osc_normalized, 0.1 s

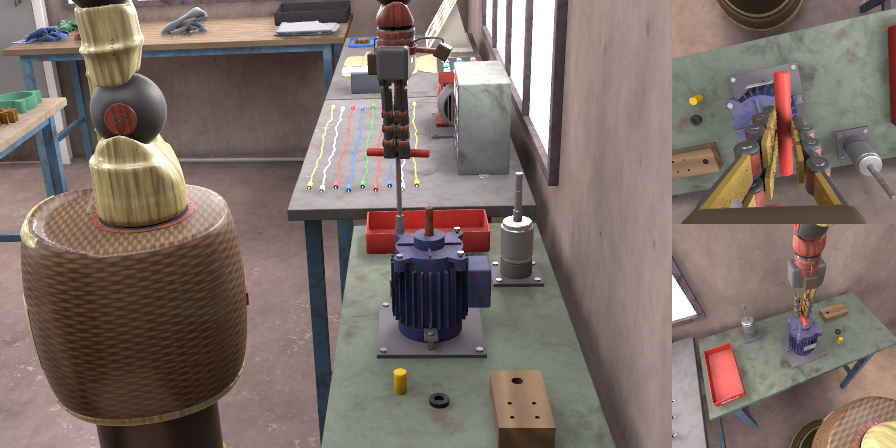R 486 -83 341, -1 0 -100, 40 91 0, 13. Base. Camera 153 -1464 796, 14 91 -39, 98 -18 -5

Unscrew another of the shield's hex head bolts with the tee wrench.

[-0.012, -0.035, 0.024, 0.002, 0.001, -0.059, 1.00, 0.000, 0.000, 0.000]
